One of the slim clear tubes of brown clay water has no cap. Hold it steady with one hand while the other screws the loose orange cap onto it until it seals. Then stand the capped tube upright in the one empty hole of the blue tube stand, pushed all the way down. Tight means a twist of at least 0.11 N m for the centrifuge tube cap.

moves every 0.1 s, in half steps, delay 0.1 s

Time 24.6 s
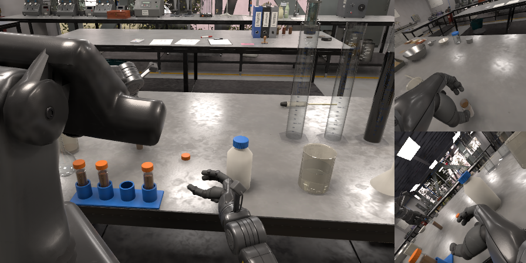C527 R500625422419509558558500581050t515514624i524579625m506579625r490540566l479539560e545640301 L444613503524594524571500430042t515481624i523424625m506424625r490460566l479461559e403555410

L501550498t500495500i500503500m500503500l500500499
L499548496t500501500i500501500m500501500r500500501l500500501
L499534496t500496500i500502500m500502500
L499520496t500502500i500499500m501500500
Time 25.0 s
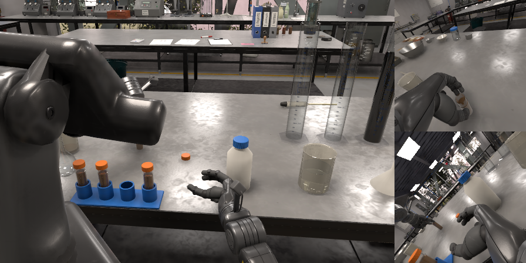C527 R500625422419509558558500581050t515514624i524579625m506579625r490540566l479539560e545640301 L444623503524594524571500429037t515478624i523426625m506426625r490460566l478461559e404559412

L501508496t500502500
Li500499500m500499500
hold
Lt500498500i500502500m499503500
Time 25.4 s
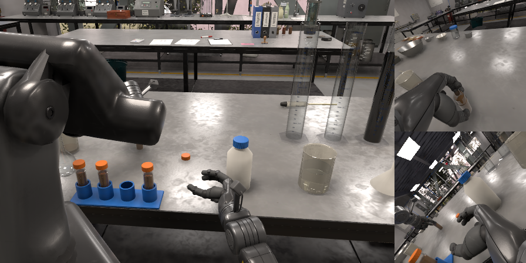C527 R500625422419509558558500581050t515514624i524579625m506579625r490540566l479539560e545640300 L445625503524594524571500429040t515480624i523425625m506425625r490460566l478461560e404559412

Lt500495500i500504500m500505500
Li500504500
L499496498t500496500i500504500m500505500
Lt500497500i500504500m500505500
Lt500497500i500504500m500505500
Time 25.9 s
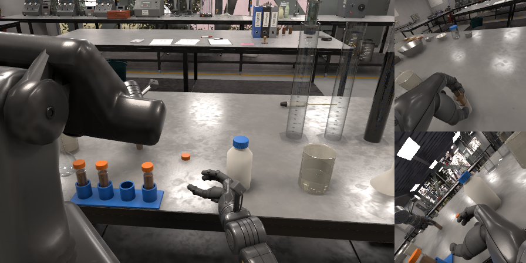C527 R500625422419509558558500581050t515514624i524579625m506579625r490540566l479539560e545640301 L444625503524594524571500429029t515475624i523430625m506432625r490460566l478461560e404559412

Lt500497500i500504500m500505500
Lt500501500i500504500m500502500
Li500504500m500499500
Li500504500
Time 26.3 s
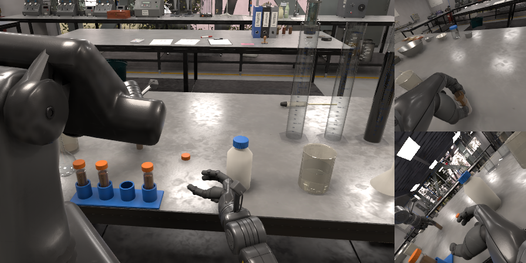C527 R500625422419509558558500581050t515514624i524579625m506579625r490540566l479539560e545640301 L444625503524594524571500429025t515475624i523435625m506435626r490460566l478461560e404559412

Li500505500m500499500
Lt500495499i500501499m500503499
Lt501490498i500502499m500505498r500500497l501500497
hold
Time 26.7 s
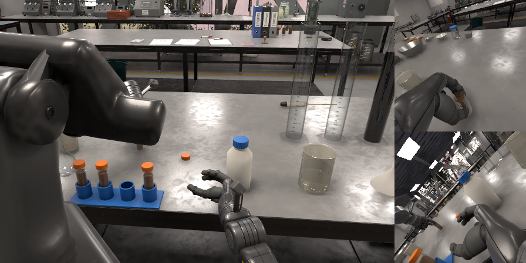C527 R500625422419509558558500581050t515514624i524579625m506579625r490540566l479539560e545640301 L444625503524594524571500429023t515475624i524437625m506436625r490460566l479461560e404559412

Lt501491498i499504499m500504499r500500497
Lt501491498i499505499m500505499r500500497l501500497
Lr500500497
Lr500500497
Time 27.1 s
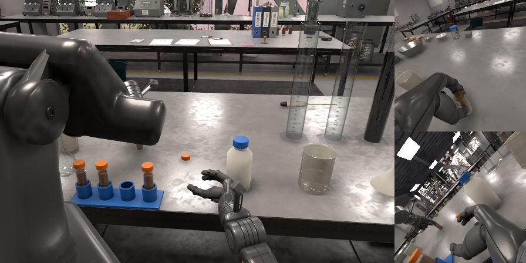C527 R500625422419509558558500581050t515514624i524579625m506579625r490540566l479539560e545640301 L444625503524594524571500429022t515473624i524437625m507436625r490460562l479461556e404559412

Lr500500497l500500498
hold
L501490496500502500500
L501478496500504500500r500499498l500499498
L503466490500508500500
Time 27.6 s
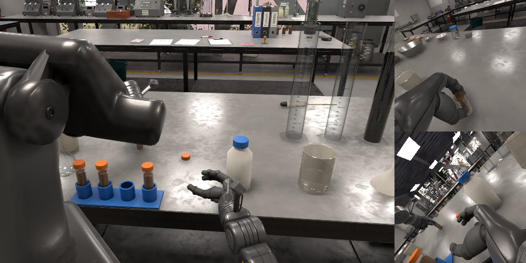C527 R500625422419509558558500581050t515514624i524579625m506579625r490540566l479539560e545640301 L445624503524594524570500429022t515473624i524437625m507436625r491460558l479461553e403559412

L510456478500510500500
L524458457500512500500t501490498i499505498m499505498r499499499l500499499
L538470433500512500500t501489498i499506498
L546486419500512500500t501487497m499506497r499498499
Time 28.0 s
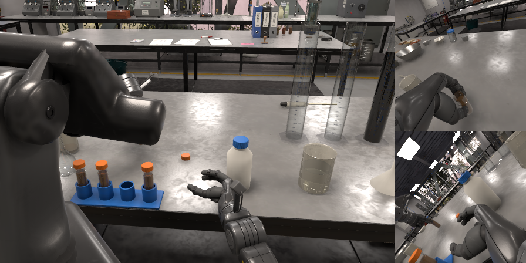C527 R500625422419509558558500581050t515514624i524579625m506579625r490540566l479539560e545640300 L448617497526594522565500424021t515473624i524437625m506437625r490459557l478459551e398557409

L552492410500512500500i499506498l500499500
L555496407500512500500t501486497e487486486
L556498405500512500500e495482488
L555498407500512500500
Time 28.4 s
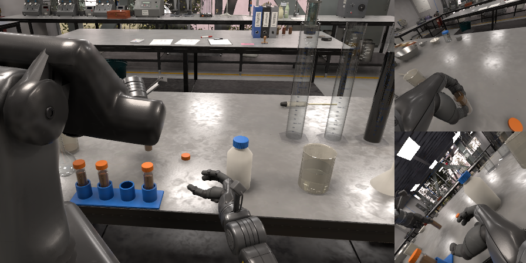C527 R500625422419509558558500581050t515514624i524579625m506579625r490540566l479539560e545641301 L459616480528594520559500419021t515473624i524437625m506437625r490457556l478458551e396554406

L555496407498512499500
L553496406498512499500
L556498405500512500500
L555498407500512500500
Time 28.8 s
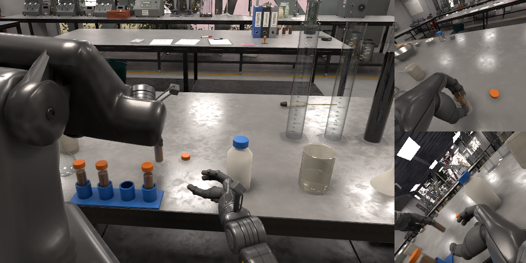C527 R500625422419509558558500581050t515514624i524579625m506579625r490540566l479539560e545640301 L470616462529594518552500415021t515473624i524437625m506437625r490457556l478458551e398550405

L555498407498514499500
L553498408498512499500
L549498414500512500500
L545496423500512500500
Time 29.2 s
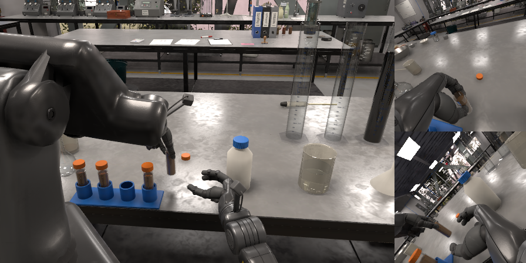C527 R500625422419509558558500581050t515514624i524579625m506579625r490540566l479539560e545640301 L481616443531594516545500411021t515473624i524437625m506437625r490457556l478458551e405544405

L538496435498512499500
L530498450498512499500
L520498464498512499500
L512498478
